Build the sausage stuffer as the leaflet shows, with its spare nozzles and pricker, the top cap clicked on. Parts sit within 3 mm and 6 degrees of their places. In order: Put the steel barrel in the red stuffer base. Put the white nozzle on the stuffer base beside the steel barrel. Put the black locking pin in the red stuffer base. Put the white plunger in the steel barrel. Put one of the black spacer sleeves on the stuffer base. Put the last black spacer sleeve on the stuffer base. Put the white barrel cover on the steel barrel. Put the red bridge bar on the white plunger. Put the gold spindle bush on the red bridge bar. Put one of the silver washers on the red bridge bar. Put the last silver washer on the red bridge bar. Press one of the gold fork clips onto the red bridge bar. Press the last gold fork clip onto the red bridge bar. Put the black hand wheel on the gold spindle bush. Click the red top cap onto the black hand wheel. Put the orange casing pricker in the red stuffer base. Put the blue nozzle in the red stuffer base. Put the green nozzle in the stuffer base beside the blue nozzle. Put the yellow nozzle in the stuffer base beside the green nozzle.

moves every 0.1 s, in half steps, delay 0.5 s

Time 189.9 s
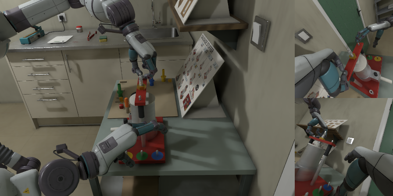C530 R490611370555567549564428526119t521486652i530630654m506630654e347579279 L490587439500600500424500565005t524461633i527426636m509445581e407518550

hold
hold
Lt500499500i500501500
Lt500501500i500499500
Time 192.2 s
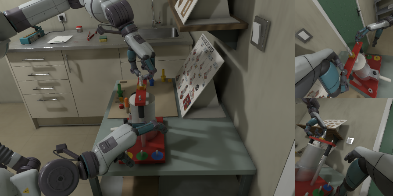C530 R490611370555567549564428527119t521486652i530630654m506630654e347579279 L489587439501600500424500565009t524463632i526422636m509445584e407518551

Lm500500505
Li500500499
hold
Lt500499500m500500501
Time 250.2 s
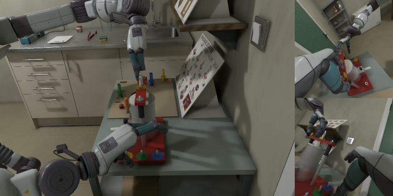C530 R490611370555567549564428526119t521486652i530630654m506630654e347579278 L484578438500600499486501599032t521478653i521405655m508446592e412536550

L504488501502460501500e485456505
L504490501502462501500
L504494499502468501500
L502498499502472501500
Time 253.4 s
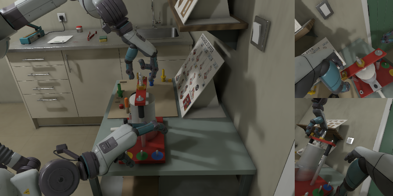C530 R490611370555567549564428527119t521486652i530630654m506630654e347579279 L487585438486599500401486503032t521478653i521405655m508446592e410507537

hold
hold
L502500499t501497500i501504500
L506500498502500499500t501493500i501508500
Lt500490500i501511500
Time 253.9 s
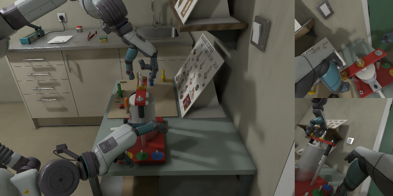C530 R490611370555567549564428526119t521486652i530630654m506630654e347579279 L487585438486599500401486502032t521478653i521405655m508446592e410507536

Lt500489500i501511500
Lt500490500i501506500
Lt500501500i500502500
Lt501494498i501509497m500500499
Lt502483495i503521494m500500496
Lt503470491i505531489
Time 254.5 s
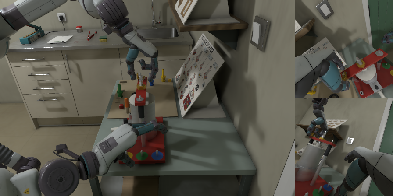C530 R490611370555567549564428526119t521486652i530630654m506630654e347579279 L488585438486599501401486502021t521471653i523414655m508446592e410507536

Lt503468490i505531489m500500496
Lt503467489i505532488m500500496
Lt503470490m500500496
Li506532488m500500496
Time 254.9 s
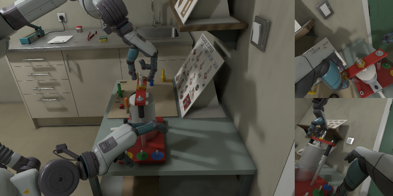C530 R490611370555567549564428526119t521486652i530630654m506630654e347579279 L488585438486599501401486502018t521470653i523417655m508446592e410507536

Lm500500496
Lm500500496
hold
Lm500499497
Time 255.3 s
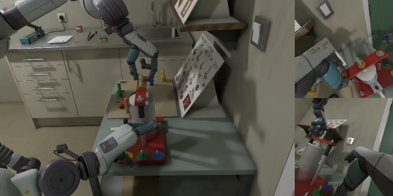C530 R490611370555567549564428526119t521486652i530630654m506630654e347579279 L488585438487599501401486502012t521465652i523419654m508446587e410507536

hold
Lt504473491i499529489m500499498
L496500495500496500500t504479494i498523492
L496500495500492500500t504484496i499519494
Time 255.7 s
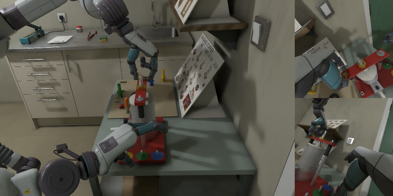C530 R490611370555567549564428527119t521486652i530630654m506630654e347579279 L488585439487599501401487501012t522465652i529420655m508446582e410507536

Lt505487497i502516496
Lt504489498i502513497
Lt503491498i502512497
L496500499t502493498i501511497
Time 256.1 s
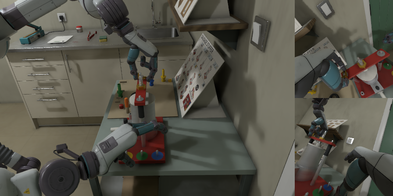C530 R490611370555567549564428527119t521486652i530630654m506630654e347579279 L488585438487599501401487501013t521466652i525420655m508445579e410507535

Lt502494499i501510498
hold
Lt502491498i502513496
hold
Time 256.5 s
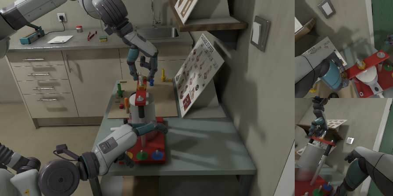C530 R490611370555567549564428526119t521486652i530630654m506630654e347579279 L488585438487599500401487497014t523466653i523419655m508445579e410507535

L498500501t501493498i501511497
L498500501500504500500t501491498i502513497
L497500503500508500500t502486496i503518495
L497500503500508500500t502484496i503519494
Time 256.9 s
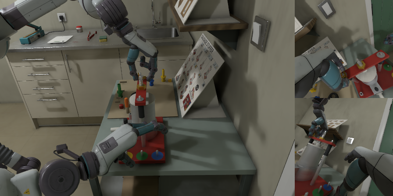C530 R490611370555567549564428526119t521486652i530630654m506630654e347579279 L488585438487599500401487497014t523466653i523418655m508445579e410507535

Lt501485496
Lt500486497i503519495
hold
Lt500485496i503520494
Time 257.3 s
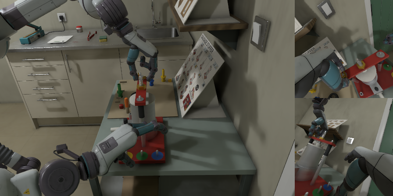C530 R490611370555567549564428526119t521486652i530630654m506630654e347579279 L488585438487599501401487500014t523466652i523418655m508445579e410507535

Lt500486496i503518494
Lt499488497i502516495
Lt499490497i502515496
Lt499489497i502516496
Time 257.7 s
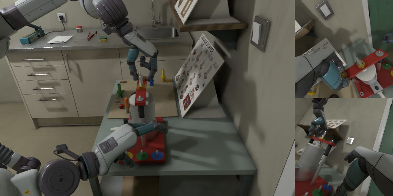C530 R490611370555567549564428526119t521486652i530630654m506630654e347579279 L488585438487599501401487502014t524466653i523419655m508445579e410507536

L497500503t499488497i502517496
L497500505
hold
Lt499489498i502516496
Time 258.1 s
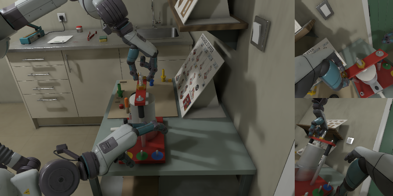C530 R490611370555567549564428526119t521486652i530630654m506630654e347579279 L488585438487599501401487502014t523466653i523419654m508445579e410507536

Lt499491498i502514496
Lt499492498i502513496
Lt499493498i502512497
Lt499494498i502511497
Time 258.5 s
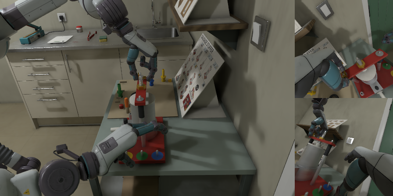C530 R490611370555567549564428526119t521486652i530630654m506630654e347579279 L488585438487599501401487502014t523466652i523419655m508445579e410508536

Lt499491498i502513497
Lt499489498i502515496
Lt499491498i501512497
Lt500497499i501504499
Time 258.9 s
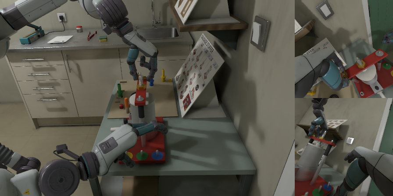C530 R490611370555567549564428526119t521486652i530630654m506630654e347579279 L488585438487599501401487502014t523466653i523418655m508445579e410508536

Lt500501500i500499500
Lt500501500
Lt500502500
Li500500499
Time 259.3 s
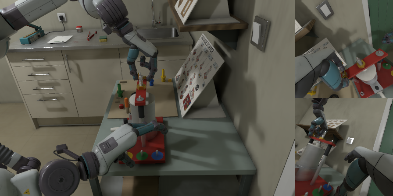C530 R490611370555567549564428526119t521486652i530630654m506630654e347579279 L488585438487599501401487502014t523466653i523418655m508445579e410508536

Lt500504500i500498500
Lt500504500i499495500m500501504
Lt499504500i498494500m500500507
Li499497500m500499509
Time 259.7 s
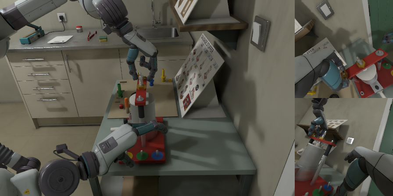C530 R490611370555567549564428527119t521486652i530630654m506630654e347579279 L488585438487599501401487502017t523468653i523416655m508445579e410508536

Lt499502501m500500508
L500500500m500501506
L498498501m500501505
L497486503500504500500
L497474503501506502500
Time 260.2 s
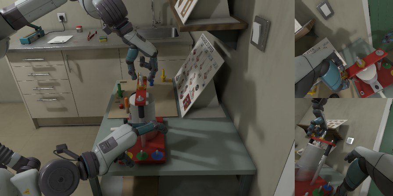C530 R490611370555567549564428526119t521486652i530630654m506630654e347579279 L488585438487599501401487502024t522472653i522410655m508445584e410508536

L499470504501508502500e492488507
L499474502500506500500e493488504
L499484502500504500500e495492504
hold
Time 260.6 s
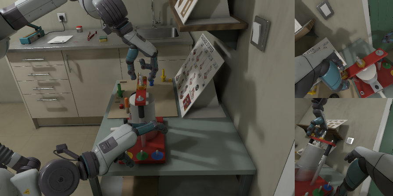C530 R490611370555567549564428526119t521486652i530630654m506630654e347579279 L487585438487599501401487502025t522473654i522410655m508446592e410507537

hold
hold
hold
L500500500
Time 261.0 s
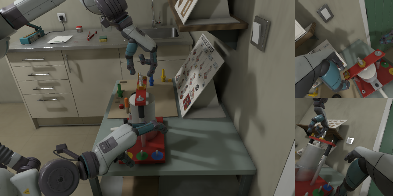C530 R490611370555567549564428526119t521486652i530630654m506630654e347579279 L487579439487599502401487507025t522473654i522410655m508446592e408505538

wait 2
L502492508500506500500t500496500i500504500
L505484517502512499500t500492500i501508500
L510488539505518496500t500489500i501510500
L515500556510524493500t500495500i501506500e483506541
L520514573514530490500t500496500i501505500e479512550
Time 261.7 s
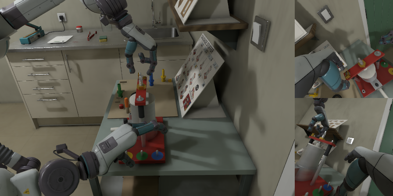C530 R490611370555567549564428526119t521486652i530630654m506630654e347579279 L487579439486599502401486507025t522473654i522410655m508446592e408505538

L525518584515532487500t500497499i500504499e475516557
L526528588515534487500t500489497i501511497m500500497e475526562
L530530585514534485500t500499500i500501500m500500501e476530559
L535538581512536486500t500494499i501505499m500500499e477536557
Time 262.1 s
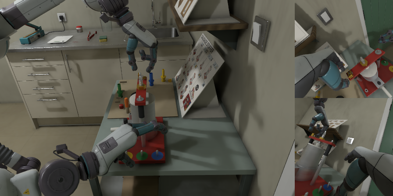C530 R490611370555567549564428526119t521486652i530630654m506630654e347579279 L488577444488599506402488516012t522465654i523419655m508446592e406506543

L540544578511536486500t499504501i499495501m500500502e480540552
L545556574509536487500i499497501e485548546
L550564571507536488500e486554544
L556570569505538488500e495560533
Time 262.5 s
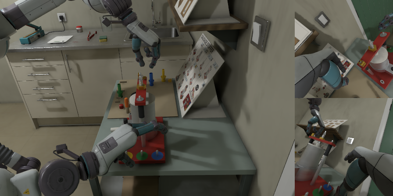C530 R490611370555567549564428526119t521486652i530630654m506630654e347579279 L494581462500598518408493538002t522458652i524427653m509446591e401511555

L558572568502540491500e496562528
L554568569499540496500
L550560575499540498500
L543552581498540501500
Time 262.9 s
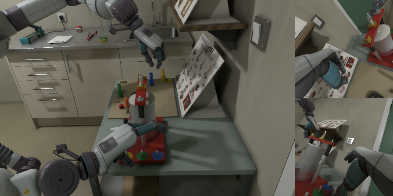C530 R490611370555567549564428526119t521486652i530630654m506630654e347579279 L503591478515596523420498560006t521460653i524423655m509446593e398520565

L535548588499540502500
L528542594499540502500e498574509
L522538596499542502500e504564499
L519534597499542502500e514550485
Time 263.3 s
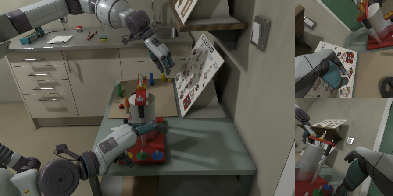C530 R490611370555567549564428526119t521486652i530630654m506630654e347580278 L515605492525595518439501579007t521461653i523422655m509446593e398534570

L517536597501540504500
L516528587501534504500
L511532572501528504500
L510530541502518501500
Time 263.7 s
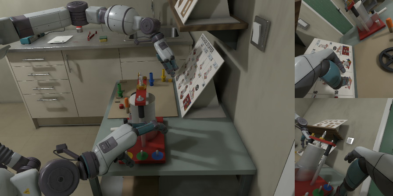C530 R490611370555567549564428527119t521486652i530630654m506630654e347579279 L521614509528596510464501593007t521461653i523422655m509446593e398549571

L508530519
L503518503504502501500
L500504500502500501500
hold
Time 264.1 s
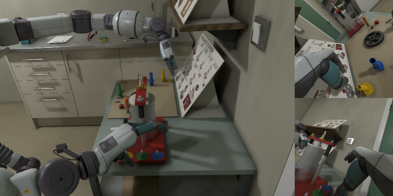C530 R490611370555567549564428527119t521486652i530630654m506630654e347579279 L524621528527596501489502599007t521461653i523422655m509446593e403558565

hold
hold
L486492502499496498500
L470482505499494496500e458482556
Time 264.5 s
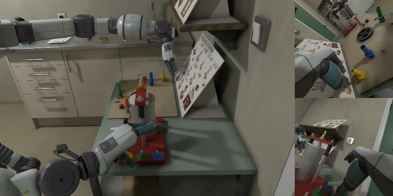C530 R490611370555567549564428526119t521486652i530630654m506630654e347579279 L526625532526596500495501600007t521461653i523422655m509446593e405560562

L469480507499492498500
L479488506501494502500
L494508502501496504500
L502524499
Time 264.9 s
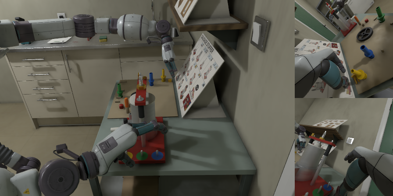C530 R490611370555567549564428526119t521486652i530630654m506630654e347579279 L525625532526596501494501600007t521461653i523422655m509446593e404560564

L504524499
hold
hold
hold
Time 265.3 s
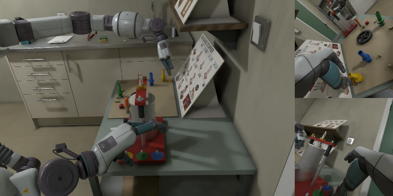C530 R490610370555567549564428527119t521486652i530630654m506630654e347579279 L520623533526596502490500599007t521461653i523423655m509446593e399557571

hold
hold
hold
hold
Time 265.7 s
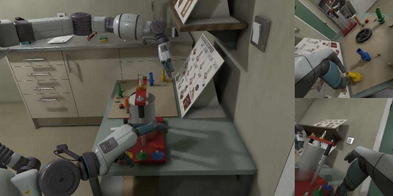C530 R490611370555567549564428527119t521486652i530630654m506630654e347579279 L521626533526597503490500599007t521461653i523422655m509446593e399559570

L504524501
L507546502
L507550502
L506532500
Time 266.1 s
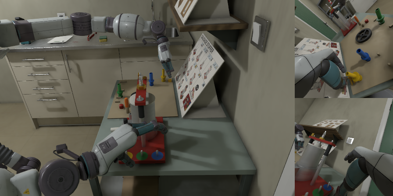C530 R490611370555567549564428526119t521486652i530630654m506630654e347579279 L521626533526597503490500599007t521461653i523422655m509446593e399559570

hold
L500504500
Lt501500500
hold
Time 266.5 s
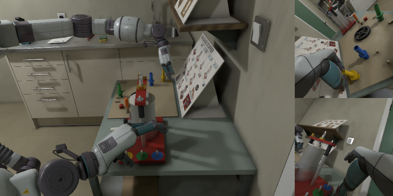C530 R490611370555567549564428526119t521486652i530630654m506630654e347579278 L522632533526597502490500599007t521461653i523422655m509446593e400563568

Lt500499500i500502500
Lt501496500i501505500
Lt500496500
Li501506500
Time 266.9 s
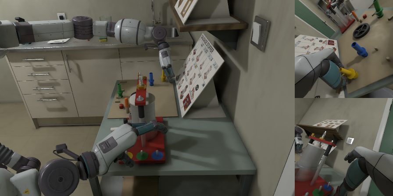C530 R490611370555567549564428526119t521486652i530630654m506630654e347579279 L522634534526597503490500599007t521461653i523422655m509446593e401564567

Lt500496500i500505500
Li500501500
Lt500496500i500499499
Lt500495500
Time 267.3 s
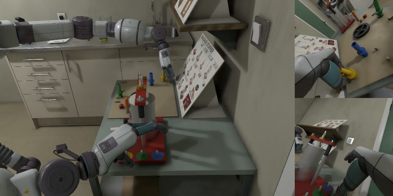C530 R490611370555567549564428526119t521486652i530630654m506630654e347579279 L522634534526597503490500599003t521459653i524426655m509446593e401564567

Lt501495500
Lt501494500
Lt501494500i500499500
Lt501496498i500503499
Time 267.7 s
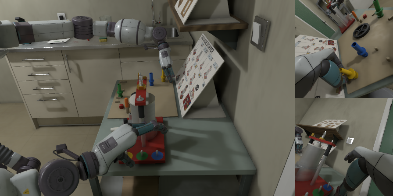C530 R490611370555567549564428526119t521486652i530630654m506630654e347579279 L522634533526597503490500599000t521457653i524428655m509446593e401564567

Lt501493497i501508498m500500497
Lt501489495i502513496m500501496
Lt501489496i502512496
Lm500500496
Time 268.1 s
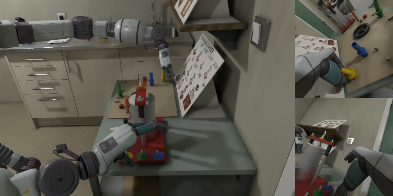C530 R490611370555567549564428526119t521486652i530630654m506630654e347579279 L522634534526597503490500599000t521452654i524426655m509446593e401563567

Lm500500496
Lm500500496
Lm500500496
hold
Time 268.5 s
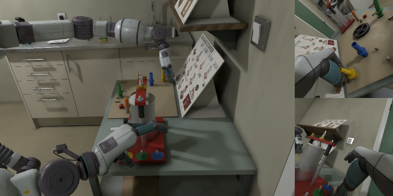C530 R490611370555567549564428526119t521486652i530630654m506630654e347579279 L522634533526597503490500599000t522449652i524429654m509446590e401564567

Lm500500496
hold
Lm500500497
hold
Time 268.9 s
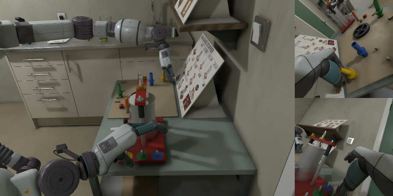C530 R490611370555567549564428526119t521486652i530630654m506630654e347579279 L522634534526597503490500599000t521449652i524429654m509446585e401564567

L500498500m500499498
hold
hold
hold
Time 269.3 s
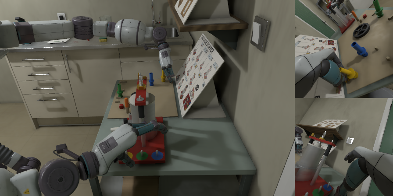C530 R490611370555567549564428526119t521486652i530630654m506630654e347579279 L522634534526597503490500599000t521449652i524429654m509446581e401564567

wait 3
L500476500e499482502
L501450496499502498500e496470507
L501432483498504492500e488468516
L496440466496506487500e482480524
L489448451494510479500
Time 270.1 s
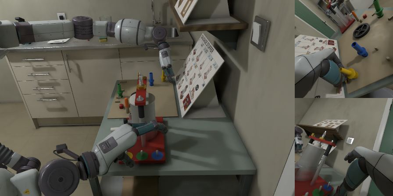C530 R490611370555567549564428526119t521486652i530630654m506630654e347579279 L522634534526597503490500599000t521449652i524429654m509445579e401564567

L478466442491512478500
L459484439493510485500
L444494439496508495500e467494535
L447506449502502506500
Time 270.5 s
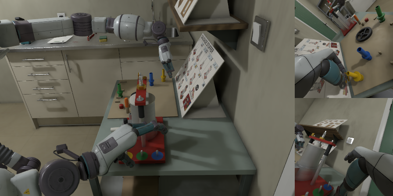C530 R490611370555567549564428526119t521486652i530630654m506630654e347579279 L522623530531595501492502600000t521449652i524429654m509445579e399558570

L461518461505498515500
L478540475507494523500
L489554483507494523500
L494560493505496515500t503490497m500499499
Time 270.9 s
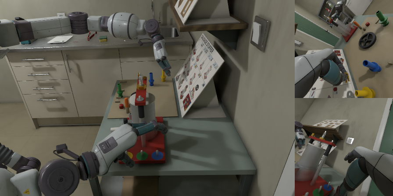C530 R490611370555567549564428526119t521486652i530630654m506630654e347579279 L515618518541591495499505600000t521449652i524429654m509445579e391558578

L497550497e511514488
L499536502
L498524501500500500500
L500514500
